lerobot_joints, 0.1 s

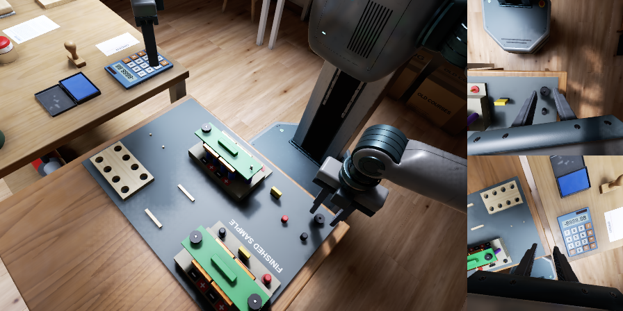R joints 113 57 -106 116 -78 88 -98, 524 -317 197, 0 0 -100, -42 -91 0, 42. L joints 91 54 -103 132 -98 81 -90, 446 251 50, 0 0 -100, -19 98 0, 42. Torso joints 576. Camera 825 264 662, -44 -37 -82, -73 68 8
{"right_j1.pos": 112.8, "right_j2.pos": 57.4, "right_j3.pos": -105.8, "right_j4.pos": 116.4, "right_j5.pos": -77.5, "right_j6.pos": 87.7, "right_j7.pos": -97.8, "right_grip.pos": 33, "left_j1.pos": 90.8, "left_j2.pos": 54.5, "left_j3.pos": -102.5, "left_j4.pos": 132.4, "left_j5.pos": -97.9, "left_j6.pos": 81.0, "left_j7.pos": -90.4, "left_grip.pos": 33, "t1.pos": 575.7}

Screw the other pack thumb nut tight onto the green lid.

{"right_j1.pos": 112.8, "right_j2.pos": 57.4, "right_j3.pos": -105.8, "right_j4.pos": 116.4, "right_j5.pos": -77.5, "right_j6.pos": 87.8, "right_j7.pos": -97.8, "right_grip.pos": 33, "left_j1.pos": 90.9, "left_j2.pos": 54.4, "left_j3.pos": -103.0, "left_j4.pos": 132.4, "left_j5.pos": -98.2, "left_j6.pos": 80.7, "left_j7.pos": -90.3, "left_grip.pos": 33, "t1.pos": 575.1}
